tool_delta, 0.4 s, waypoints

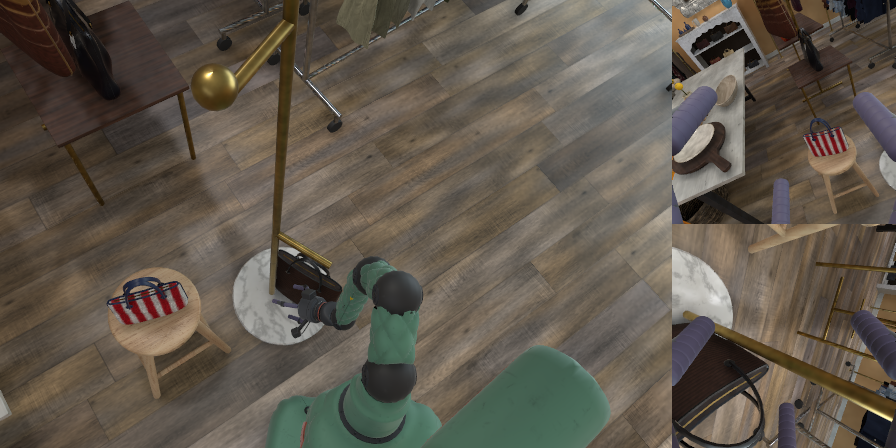R 56 1798 512, -70 61 36, -70 -69 -20, 102. L -79 1013 6, -45 14 88, 88 -5 46, 102. Camera 2285, 11 91 40, 99 -12 0

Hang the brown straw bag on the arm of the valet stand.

R477339460504496504500 L500500500500500500500
